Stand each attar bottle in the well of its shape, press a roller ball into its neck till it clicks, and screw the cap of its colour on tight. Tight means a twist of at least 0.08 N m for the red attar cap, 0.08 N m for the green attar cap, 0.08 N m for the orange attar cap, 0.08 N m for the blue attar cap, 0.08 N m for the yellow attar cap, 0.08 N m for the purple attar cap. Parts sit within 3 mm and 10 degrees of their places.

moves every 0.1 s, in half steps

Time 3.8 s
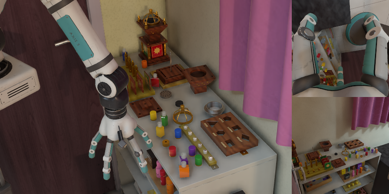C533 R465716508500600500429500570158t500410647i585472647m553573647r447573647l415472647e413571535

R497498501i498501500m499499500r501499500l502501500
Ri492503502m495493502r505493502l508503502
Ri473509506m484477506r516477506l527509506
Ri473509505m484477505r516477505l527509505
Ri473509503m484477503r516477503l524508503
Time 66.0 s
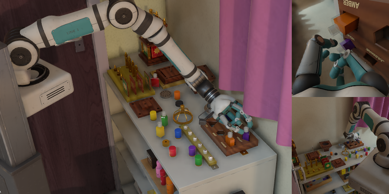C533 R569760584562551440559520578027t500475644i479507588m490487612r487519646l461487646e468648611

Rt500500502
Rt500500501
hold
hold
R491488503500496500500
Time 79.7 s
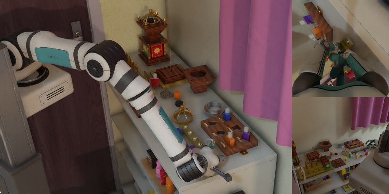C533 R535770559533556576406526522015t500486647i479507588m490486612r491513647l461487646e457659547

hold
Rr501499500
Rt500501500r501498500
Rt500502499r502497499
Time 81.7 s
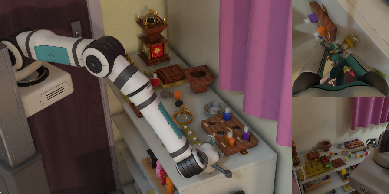C533 R535766559533556576406526522012t500489644i479507588m490486612r492512647l461487646e457655548

R499498502t500500501
R497498501t500495501r497504500
Rt500491501
Rt500491501r497504500
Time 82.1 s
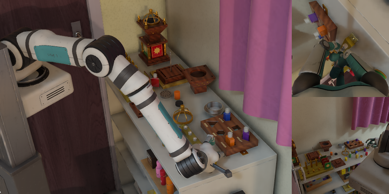C533 R535766559533556576406526522017t500485645i479507588m490486612r490514647l461487646e457655548

Rt500493500r497504500
Rt500498499r497504500
Rt500499499r497504500
Rt500499500
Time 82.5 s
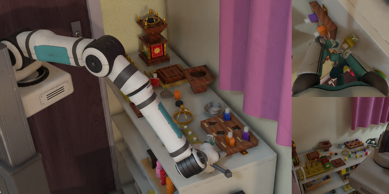C533 R535766559533556576406526522024t500479645i479507588m490486612r487518647l461487646e457655548

Rt500498501
Rt500497502
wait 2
R500502500
R498506499
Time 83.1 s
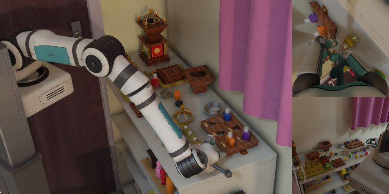C533 R535766558533556576406526522027t500476647i479507588m490486612r486520647l461487646e457656548

R497514501503500499500
R497518501505500497500
R498518499
R498510499503502499500
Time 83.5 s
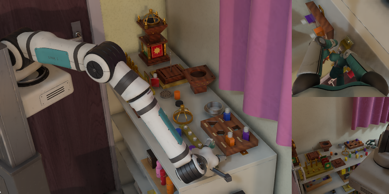C533 R535770558534553578406526523027t500476647i479507588m490486612r486520647l461487646e457660547

hold
hold
hold
Rt500506501r503496500
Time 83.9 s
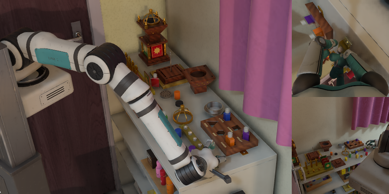C533 R535771558534553578406526524027t500476647i479507588m490486612r486520647l461487646e457661547

hold
Rt500507500r503496500
Rt500506499r503496500
Rr503496500
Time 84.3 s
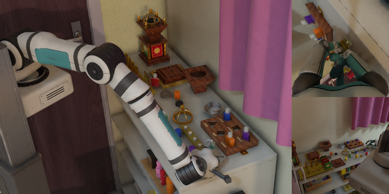C533 R535771558534553578406526524019t500483647i479507588m490486612r489515647l461487646e457661547

Rr503496500
hold
hold
Rr501498499
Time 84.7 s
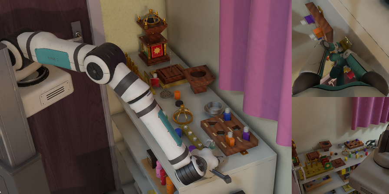C533 R535771558534553578406526524015t500485647i479507588m490486612r491512647l461487646e457661547

Rt500501499
Rt500503499r502497498
Rt500504498r502497497
Rt500505498
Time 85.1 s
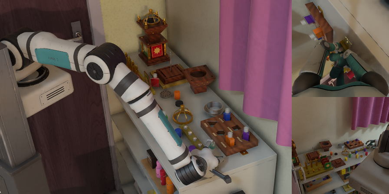C533 R535771558534553578406526524014t500487646i479507588m490486612r492512646l461487646e457661547

Rt500505498
hold
Rr502496499
hold
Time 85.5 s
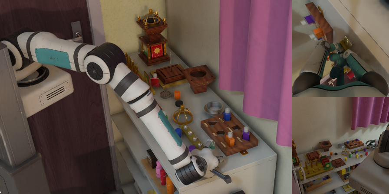C533 R535771558534553578406526524013t500488646i479507588m490486612r492512647l461487646e457661547

hold
hold
R498494499
hold
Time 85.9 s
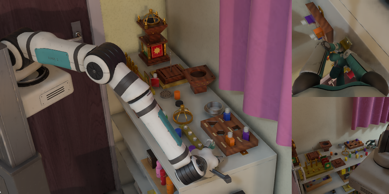C533 R535770558534553578406526524013t500488646i479507588m490486612r492512647l461487646e457661547

R497492501
R497492501
R499490502
R499488502
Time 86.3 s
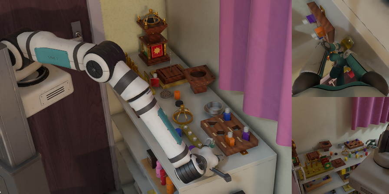C533 R535769558534553578406526524013t500488646i479507588m490486612r492513647l461487646e457659547

R500484500
R500478500
R503470503500504500500
R521460513500516500500
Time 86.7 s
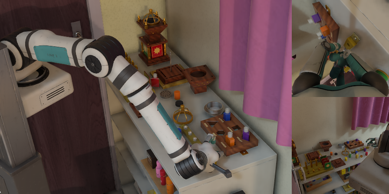C533 R536764559537553577407526526013t500488646i479507588m490486612r492513647l461487646e456655547

R542452525500528500500
R563452540503542499500
R577456549503552499500
R578466558502556501500
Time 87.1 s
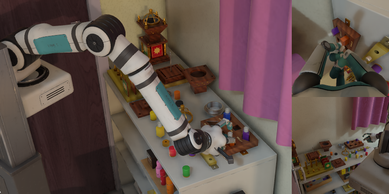C533 R551754567560552561421526555013t500488646i479507588m490486612r492513647l461487646e458643555

R576478563502558501500
R568490567500554500500
R559498564497546501500
R541502547496532501500
